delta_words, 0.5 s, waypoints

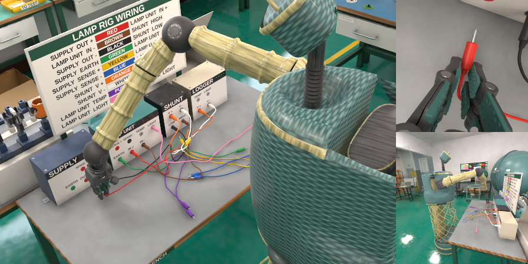R -462 1235 1247, -16 97 19, 73 -1 69, 13. Base. Camera 2064, -5 62 78, 100 8 0

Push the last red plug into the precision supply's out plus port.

R left 2 down 2 away 2 tipaway 0 close 12 B500500500
